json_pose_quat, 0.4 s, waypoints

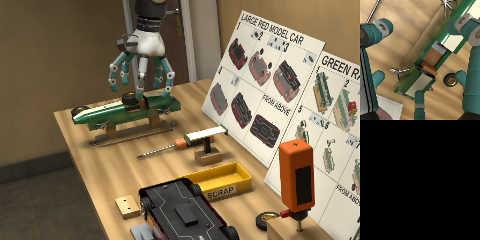R 539 179 140, -27 1 -96, 28 96 -7, 117, tips 0 -65 146, 62 -20 147, 39 53 147, -41 55 147, -63 -20 146. Base. Camera 218 -1226 628, 26 89 -38, 94 -32 -11
{"arm": {"position": [0.539, 0.179, 0.140], "rotation": [0.133, -0.146, -0.980, 0.016], "gripper": 0.117, "thumb": [0.000, -0.065, 0.146], "index": [0.062, -0.020, 0.147], "middle": [0.039, 0.053, 0.147], "ring": [-0.041, 0.055, 0.147], "little": [-0.063, -0.020, 0.146]}, "base": [0.000, 0.000, 0.000]}

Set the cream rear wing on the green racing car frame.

{"arm": {"position": [0.542, 0.172, 0.147], "rotation": [0.129, -0.131, -0.983, 0.014], "gripper": 0.114, "middle": [0.038, 0.051, 0.147], "ring": [-0.040, 0.054, 0.147], "little": [-0.061, -0.019, 0.146]}}
